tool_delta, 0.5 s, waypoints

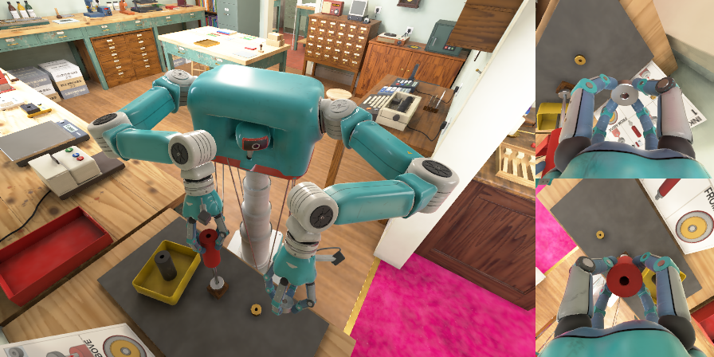R -109 484 319, 11 92 -38, -87 27 41, 35, tips 0 -23 123, 23 0 122, 0 26 123, -25 0 123. L 57 510 205, -15 92 -37, 83 -8 -55, 31, tips 0 23 122, 22 0 123, 0 -22 123, -22 0 123. Base. Camera 1595, 3 67 74, 100 -5 0

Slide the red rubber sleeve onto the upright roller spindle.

R482518562500500500486t500514494i483501493m497478490r522501490 L500500500500500500485t500490496i481496491m501520490r519496491 B500500500
